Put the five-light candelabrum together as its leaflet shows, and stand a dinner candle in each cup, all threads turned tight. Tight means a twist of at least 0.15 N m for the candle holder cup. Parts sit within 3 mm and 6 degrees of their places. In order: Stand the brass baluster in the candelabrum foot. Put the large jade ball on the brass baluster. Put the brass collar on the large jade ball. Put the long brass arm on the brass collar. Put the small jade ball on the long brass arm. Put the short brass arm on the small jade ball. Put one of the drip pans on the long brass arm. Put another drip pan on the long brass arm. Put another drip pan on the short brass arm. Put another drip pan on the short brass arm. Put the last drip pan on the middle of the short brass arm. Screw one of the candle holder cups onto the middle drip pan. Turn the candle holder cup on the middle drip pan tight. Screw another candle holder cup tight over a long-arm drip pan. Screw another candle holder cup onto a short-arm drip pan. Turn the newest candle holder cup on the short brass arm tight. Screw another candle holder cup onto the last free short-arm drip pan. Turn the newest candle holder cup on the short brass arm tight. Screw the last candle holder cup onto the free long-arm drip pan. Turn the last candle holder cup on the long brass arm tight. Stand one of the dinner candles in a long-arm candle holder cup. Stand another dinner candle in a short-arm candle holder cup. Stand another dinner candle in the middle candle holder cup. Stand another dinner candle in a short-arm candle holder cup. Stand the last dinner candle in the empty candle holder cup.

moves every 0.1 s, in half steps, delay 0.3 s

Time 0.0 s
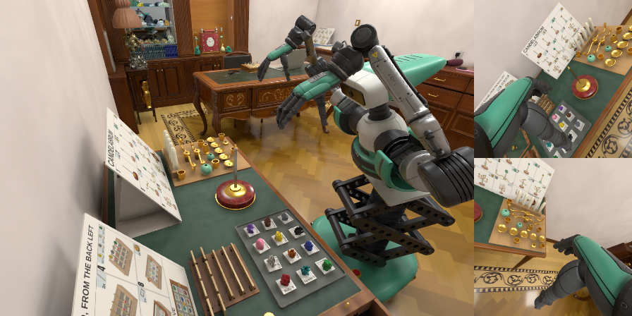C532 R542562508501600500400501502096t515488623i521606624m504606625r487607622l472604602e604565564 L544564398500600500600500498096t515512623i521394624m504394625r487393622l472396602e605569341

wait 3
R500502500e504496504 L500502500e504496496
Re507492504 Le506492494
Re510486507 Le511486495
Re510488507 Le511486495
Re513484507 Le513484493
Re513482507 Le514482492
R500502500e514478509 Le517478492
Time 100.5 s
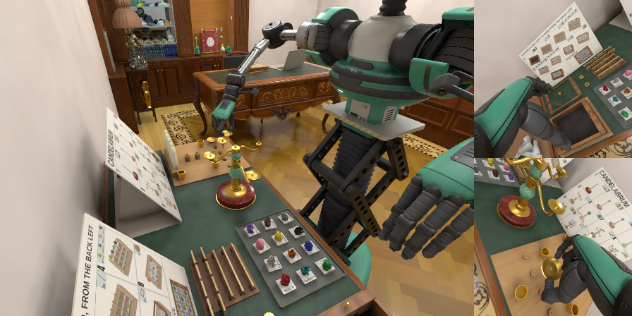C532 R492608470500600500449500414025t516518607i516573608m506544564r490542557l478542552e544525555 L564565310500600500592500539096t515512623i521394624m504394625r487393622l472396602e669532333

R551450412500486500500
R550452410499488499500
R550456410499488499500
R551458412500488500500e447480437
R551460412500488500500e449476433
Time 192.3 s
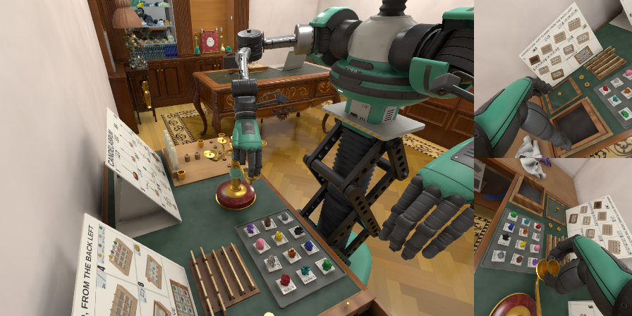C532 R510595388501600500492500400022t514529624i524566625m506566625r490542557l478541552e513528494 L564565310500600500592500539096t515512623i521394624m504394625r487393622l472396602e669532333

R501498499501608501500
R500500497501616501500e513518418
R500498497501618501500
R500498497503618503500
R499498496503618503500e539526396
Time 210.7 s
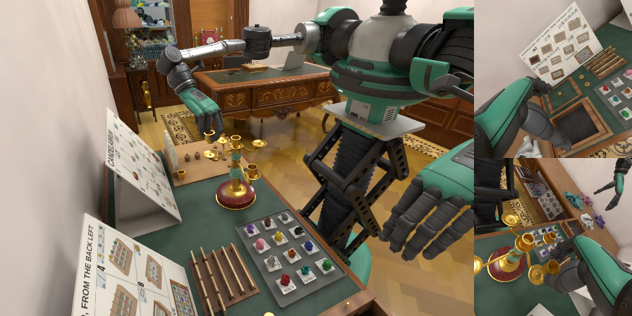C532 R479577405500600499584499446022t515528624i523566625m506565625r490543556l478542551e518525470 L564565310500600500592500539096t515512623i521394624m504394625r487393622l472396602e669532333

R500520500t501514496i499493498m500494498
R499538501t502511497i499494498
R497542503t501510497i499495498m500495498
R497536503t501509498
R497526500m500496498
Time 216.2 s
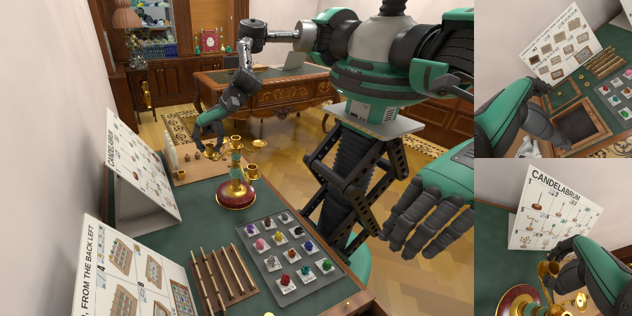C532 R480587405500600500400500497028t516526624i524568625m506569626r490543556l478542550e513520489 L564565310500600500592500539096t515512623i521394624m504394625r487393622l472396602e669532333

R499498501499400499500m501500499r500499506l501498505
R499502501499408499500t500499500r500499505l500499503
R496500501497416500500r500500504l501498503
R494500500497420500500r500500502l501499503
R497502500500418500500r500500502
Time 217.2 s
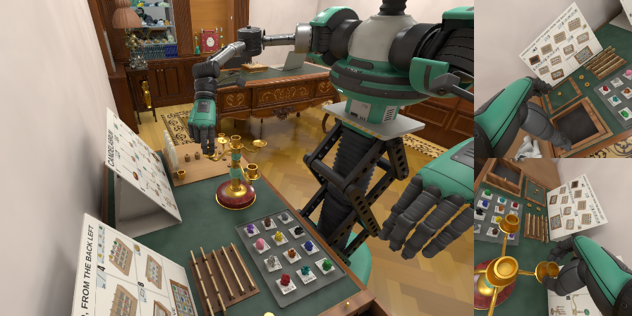C532 R479587405499600500508500400031t516523624i524569625m507569625r490541565l479539559e514531502 L564565310500600500592500539096t515512623i521394624m504394625r487393622l472396602e669532333

R500500497501406499500
R501500499503432500500
R503498500501466501500
hold
Rt499502500
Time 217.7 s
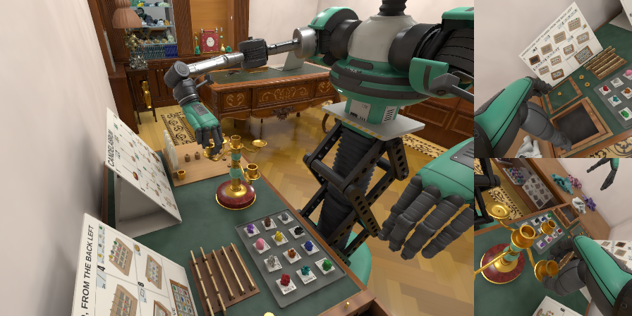C532 R479588405500600498578499437031t516523624i524569625m507569625r490540565l479539559e517534475 L564565310500600500592500539096t515512623i521394624m504394625r487393622l472396602e669532333

hold
Rt499502500
R500500500501504499500t500504500i500496500m500497500r500500501
R499500504501514499500i500498500m500499500
R497500508501532499500t501508498i500497499m500498499r500500499l500500499
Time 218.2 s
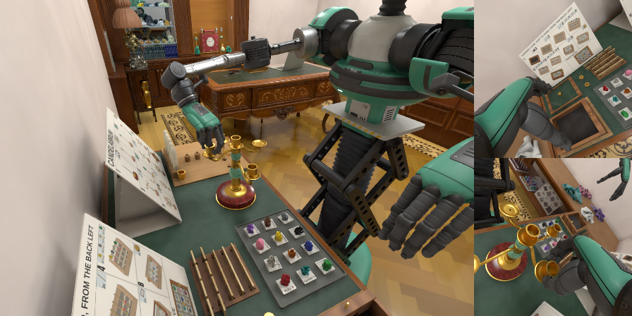C532 R479588405499600499580500440030t515524625i524569625m507569625r490540565l479539559e517533473 L564565310500600500592500539096t515512623i521394624m504394625r487393622l472396602e669532333

R497500508500564500500t501512497i499496499m499497499r500500497l500500497e478506601
R497500506500590500500t501512497i499496499m499496499l501500497e482502623
R501498504500602500500i499493499m500495499r500500497
R501498501499602501500i499492498m500494498r500500497l501501498
R503498500499598501500l500500498e503470581
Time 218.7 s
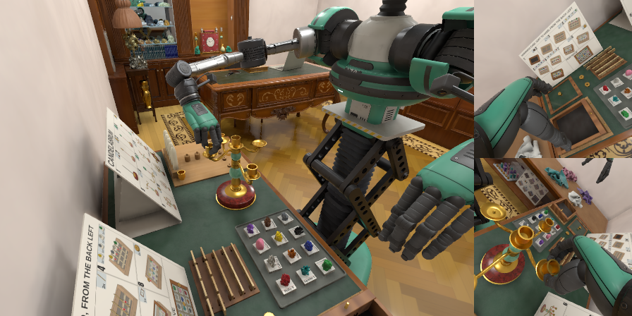C532 R479588406500600500550500413022t515530624i524567625m506567625r490540564l479539557e514535490 L564565310500600500592500539096t515512623i521394624m504394625r487393622l472396602e669532333

R503500500499592501500t502509498r500500497l500500498
R501500501500588500500l500500498
R500498500500586500500r500501497l500501498
R500498500501588501500e499488496
R500500500500590503500
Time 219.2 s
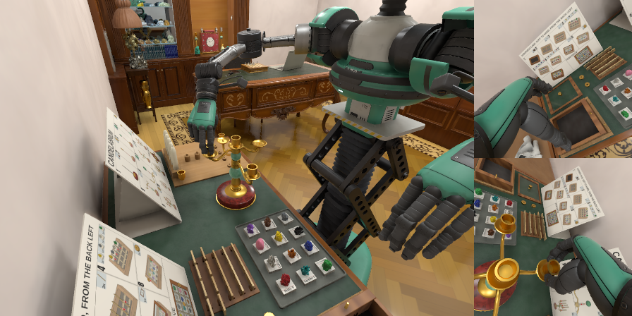C532 R479588406501600500470500405022t514529624i524566625m506567624r490540560l479540554e514528508 L564565310500600500592500539096t515512623i521394624m504394625r487393622l472396602e669532333

R501500499501600501500t503510497r500501498l500501498
R501500499501612501500e494500436
R500498497501620501500
R500498497503622503500r499502499
R499498496503624503500e512512386
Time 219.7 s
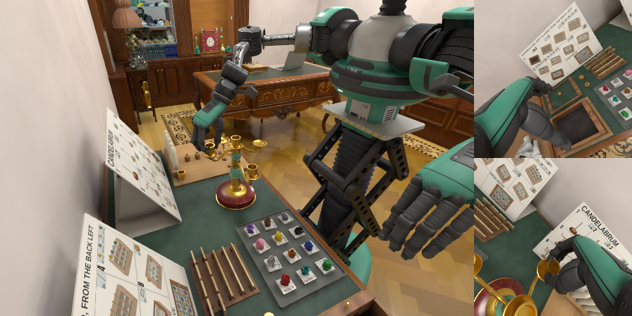C532 R480588406502600499409501458021t514530624i524566625m506567624r490541556l478541551e513527501 L564565310500600500592500539096t515512623i521394624m504394625r487393622l472396602e669532333

R497498497504624501500
R497498497503622500500
R499498499503620500500e540516380
R499498499501606501500
R499496499501586501500
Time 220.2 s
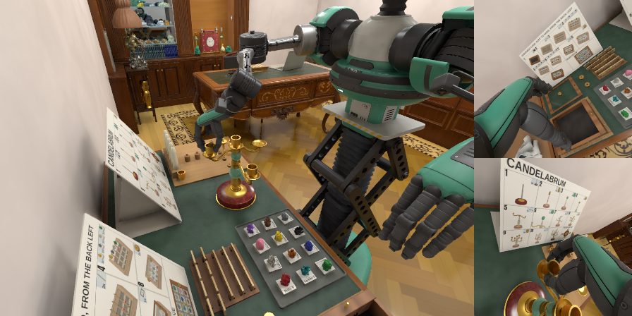C532 R480588405501600499419502559022t514529624i524565625m506566624r490543556l478542551e517531474 L564565310500600500592500539096t515512623i521394624m504394625r487393622l472396602e669532333

R499498499503572500500
R499498499503560500500
R501498499501536501500
R501498499500514500500
hold
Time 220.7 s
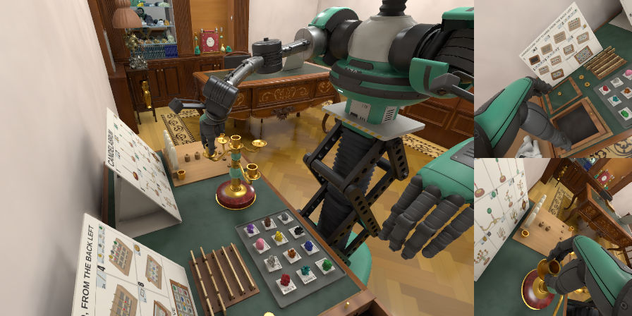C532 R479588405501600499480501598022t514529624i524565625m506566624r490543556l478542551e528533452 L564565310500600500592500539096t515512623i521394624m504394625r487393622l472396602e669532333

R500496500500500500500
hold
hold
R500498500500488500500t502506499i499495499m500497499
R499498501500472500500t500501500i500499500m500499500e471494533
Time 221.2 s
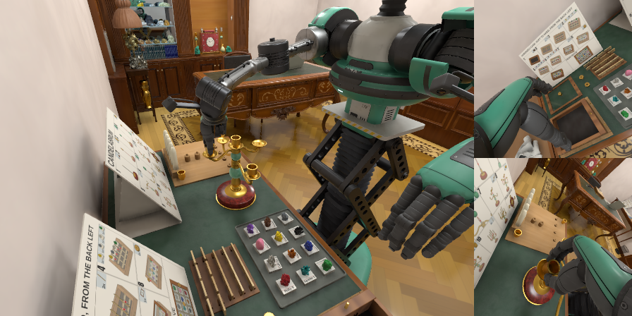C532 R479588405500600499486501599022t514529624i524566625m506566624r490543556l478542551e530532450 L564565310500600500592500539096t515512623i521394624m504394625r487393622l472396602e669532333

R499498501500446500500t500499500i500501500m500501500
R499498501500424500500t500499500i500501500
R501498501500406500500m500501500
R501500501501392499500
R501500501500382497500e461476607
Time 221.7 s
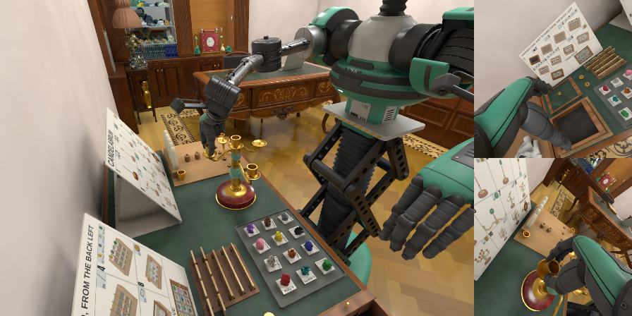C532 R479588405500600499454501589025t515527624i524567625m506568625r490543556l478542551e522532461 L564565310500600500592500539096t515512623i521394624m504394625r487393622l472396602e669532333

R503500503499380499500
R503498503499380499500t499501500m500499500
R503500503499380499500t498502499e490486610
R500498500499380499500t499501499
R501496499497380500500
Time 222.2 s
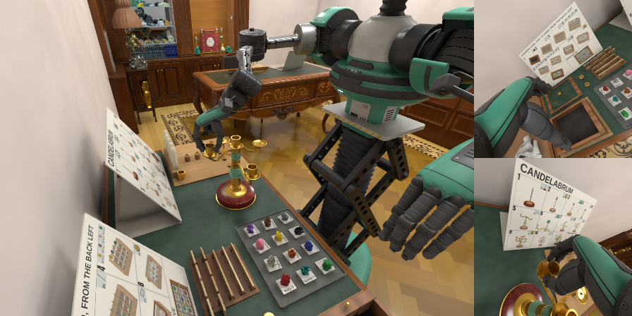C532 R480588405501600500400501509026t515527624i524567625m506568625r490543556l478542551e514528488 L564565310500600500592500539096t515512623i521394624m504394625r487393622l472396602e669532333

R501498499497386500500t500501500e505490565
R501502501499400499500
R501506501499412499500m500498499
R501508501499416499500
R500504500499416499500m500497499
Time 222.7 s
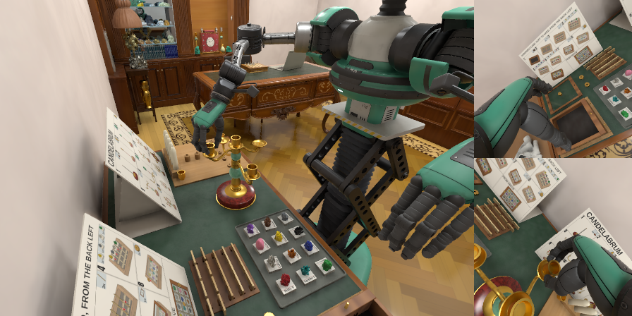C532 R480588406500600500439500421025t514528624i524567625m506568625r490543556l478542551e514525506 L564565310500600500592500539096t515512623i521394624m504394625r487393622l472396602e669532333

R500500500499416499500
R500498500500408500500e501548452
R499498501500396500500
R500500500499392499500
R501500499499400499500m501498499
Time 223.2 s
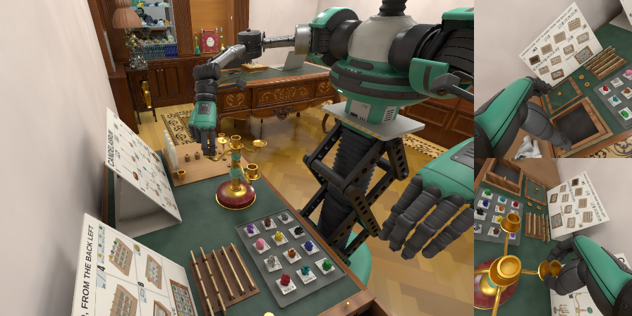C532 R480588406500600501508501400025t514527624i524567625m506567625r490543556l478542551e514533503 L564565310500600500592500539096t515512623i521394624m504394625r487393622l472396602e669532333

R499498499500408500500
R500496497500432500500
R500496497500466500500
Rm499500500
Rt499505499m499501501
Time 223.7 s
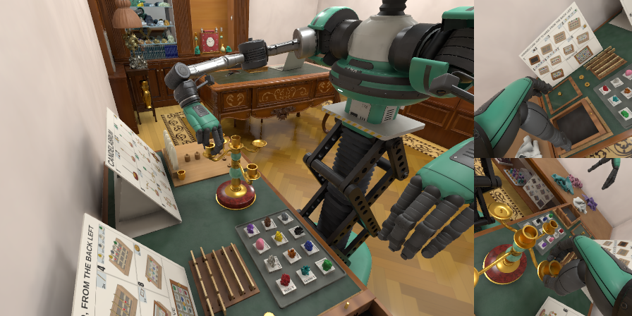C532 R480589406501600499578499437026t515525624i524567625m506566624r490543556l478542551e517535475 L564565310500600500592500539096t515512623i521394624m504394625r487393622l472396602e669532333

Rt500502500i500499500m500502502r500499502l500499502
R497496500500508503500r500497510l501497509
R493494501500522503500t501506499i500497500m500499500r500498509l501498508
R493496504501548501500t501511497i499495498m500496498r500500503l501500503
R496498504500576500500t501513497i499495499m500495498r500500497l501501497e481510610
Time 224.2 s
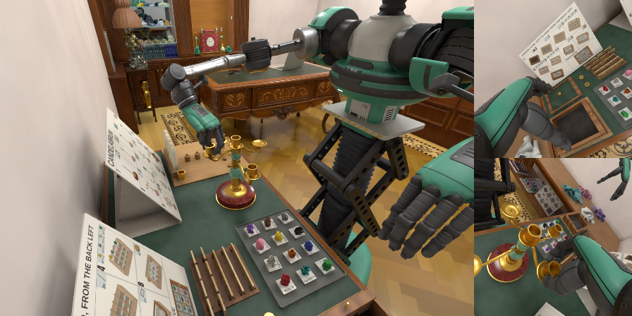C532 R480588406501600499579499439027t515525624i524567625m506567625r490541559l478540554e517534474 L564565310500600500592500539096t515512623i521394624m504394625r487393622l472396602e669532333

R499498504500594500500t501509498m500497499r500500497l501500497
R501498504499600501500t501509498i499494499m500496499r500500497l500500498
R501498501499600501500i499492498r500501497l500500498
R501498501499596501500m500495498e502470568
R501498501500592500500i499493498r500501497l500501498
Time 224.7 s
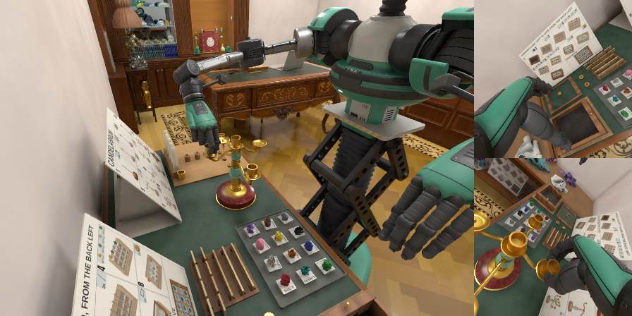C532 R479588406500600500527500404022t515529624i524567626m506567625r490541561l479539555e514536498 L564565310500600500592500539096t515512623i521394624m504394625r487393622l472396602e669532333

R501498501500588500500
R501498499500590500500
R501498499501592501500r500501498l500501498
R501498499501598501500
R501498499501610501500
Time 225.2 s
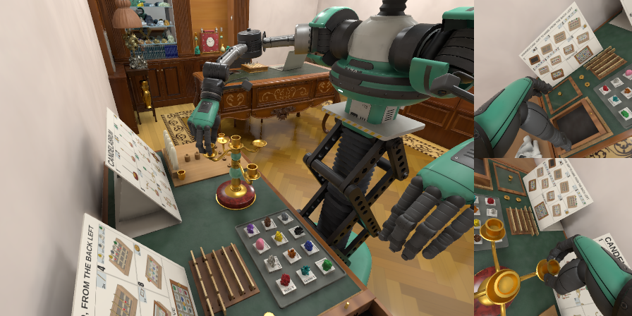C532 R479588406501600500450500414022t515529624i524566625m506566625r490542557l478541552e515529508 L564565310500600500592500539096t515512623i521394624m504394625r487393622l472396602e669532333

R500498497501618501500
R500498497503622503500
R500498497503624503500e508512387
R497498497503624503500
R497498497503622500500
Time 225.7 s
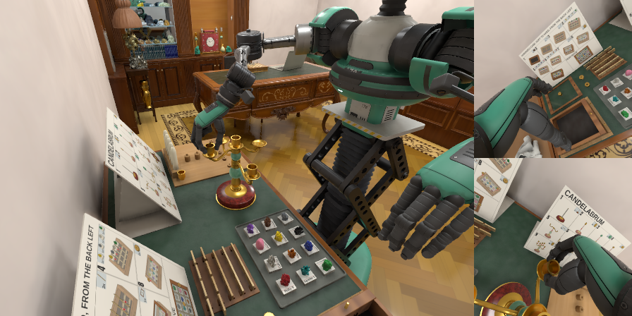C532 R480588406501600499400501490022t515529624i524566625m506566624r490542556l478541551e514531494 L564565310500600500592500539096t515512623i521394624m504394625r487393622l472396602e669532333

R499498499503622500500e537510380
R499498499503614500500t504510498i499496499m500497499
R501498499503596500500e544490402
R501500499501580499500e545478415
R499498499501568499500
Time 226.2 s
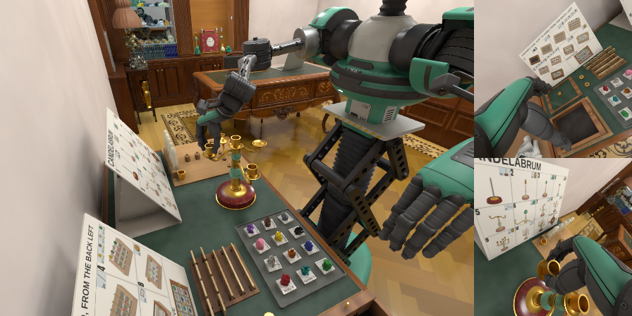C532 R479588405500600499442501581022t513528624i524565625m506566625r490542556l478541551e521534465 L564565310500600500592500539096t515512623i521394624m504394625r487393622l472396602e669532333

R500498500501544499500i499494498
R500498500
R500498500
hold
Rt502506499i499495499
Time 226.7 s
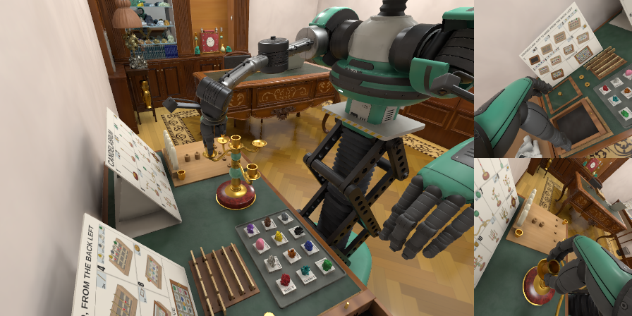C532 R479588405500600499486501599022t515529624i524566625m506567625r490542556l478541551e530531450 L564565310500600500592500539096t515512623i521394624m504394625r487393622l472396602e669532333

R499498501500490500500t501502500i500498500m500499500
R499498501500474500500t500499500i500501500m500501500
R499498501500446500500i500501500m500502500e455490563
R500500503501422499500t500499500
R501500504501404499500i500501500
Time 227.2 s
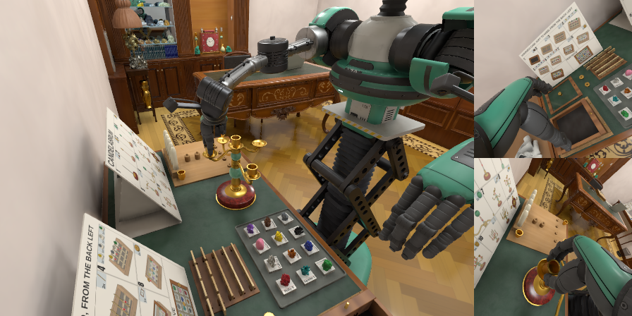C532 R479588405500600499478501598024t515528624i524567625m506568625r490542556l478541551e527532453 L564565310500600500592500539096t515512623i521394624m504394625r487393622l472396602e669532333

R503500503500392500500i500500499m500499500e454476600
R503498500499384499500t499501499i500500499
R503498503500380497500t499502499i500499500m500499500
R501498501499378499500i500500501e480480609
R501498501499378499500
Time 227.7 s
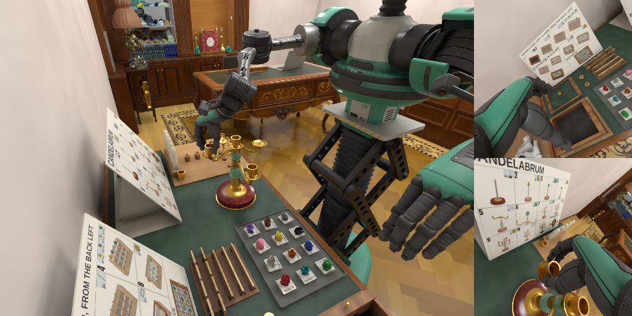C532 R479588405500600499413500549027t515526624i524567624m506568625r490542556l478541551e516526476 L564565310500600500592500539096t515512623i521394624m504394625r487393622l472396602e669532333

R501496501499380499500t500502500
R500496500497382500500e503494586
R499498499497388500500e505488559
R500502500499400501500
R499504501500412500500m500499500
